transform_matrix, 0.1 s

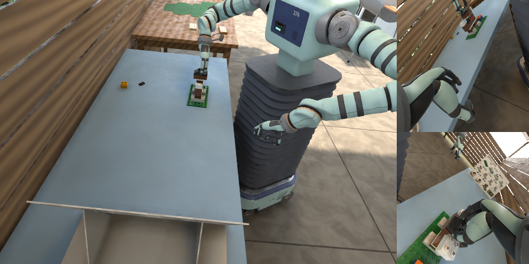R 359 -169 883, 0 0 -100, 52 86 0, 26, tips 12 20 104, 17 58 105, 3 59 105. L 347 300 833, 0 0 -100, -58 82 0, 26, tips 14 -13 91, 13 -66 91, 5 -36 62. Base. Camera 921 790 1448, -39 -66 -65, -89 44 9
right matrix: -0.857 0.516 0.002 0.359 0.516 0.857 -0.002 -0.169 -0.003 0.000 -1.000 0.883; gripper: 0.026; thumb: 0.012 0.020 0.104; index: 0.017 0.058 0.105; middle: 0.003 0.059 0.105
left matrix: -0.816 -0.578 0.003 0.347 -0.578 0.816 0.002 0.300 -0.004 0.000 -1.000 0.833; gripper: 0.026; thumb: 0.014 -0.013 0.091; index: 0.013 -0.066 0.091; middle: 0.005 -0.036 0.062
base: 0.000 0.000 0.000

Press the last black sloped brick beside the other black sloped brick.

right matrix: -0.857 0.516 0.001 0.359 0.516 0.857 -0.001 -0.169 -0.002 0.000 -1.000 0.883; gripper: 0.011; thumb: 0.014 0.044 0.096; index: 0.017 0.042 0.100; middle: 0.004 0.050 0.102
left thumb: 0.013 -0.013 0.091; middle: 0.005 -0.036 0.061
